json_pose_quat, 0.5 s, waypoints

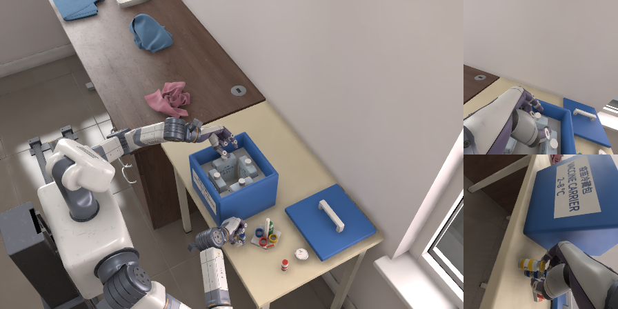R 508 -67 36, 52 -30 -80, 50 86 0, 15, tips 15 26 124, 15 69 125, 6 43 74, -10 40 65, -21 39 59. L 580 131 289, 38 -66 -65, -87 -50 0, 20, tips 15 -22 124, 15 -71 125, 6 -43 74, -10 -41 66, -21 -39 59. Base. Camera 62 -807 1557, 31 56 -77, 87 -49 -1
{"right": {"position": [0.508, -0.067, 0.036], "rotation": [0.307, 0.246, 0.916, -0.084], "gripper": 0.015, "thumb": [0.015, 0.026, 0.124], "index": [0.015, 0.069, 0.125], "middle": [0.006, 0.043, 0.074], "ring": [-0.010, 0.040, 0.065], "little": [-0.021, 0.039, 0.059]}, "left": {"position": [0.580, 0.131, 0.289], "rotation": [0.213, 0.786, -0.454, 0.363], "gripper": 0.020, "thumb": [0.015, -0.022, 0.124], "index": [0.015, -0.071, 0.125], "middle": [0.006, -0.043, 0.074], "ring": [-0.010, -0.041, 0.066], "little": [-0.021, -0.039, 0.059]}, "base": [0.000, 0.000, 0.000]}

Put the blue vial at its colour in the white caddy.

{"right": {"rotation": [0.304, 0.248, 0.916, -0.083], "gripper": 0.007, "thumb": [0.015, 0.030, 0.125], "index": [0.015, 0.062, 0.126]}, "left": {"position": [0.580, 0.132, 0.289], "thumb": [0.016, -0.023, 0.124], "middle": [0.007, -0.044, 0.074], "ring": [-0.010, -0.041, 0.065]}, "base": [0.000, -0.001, 0.000]}
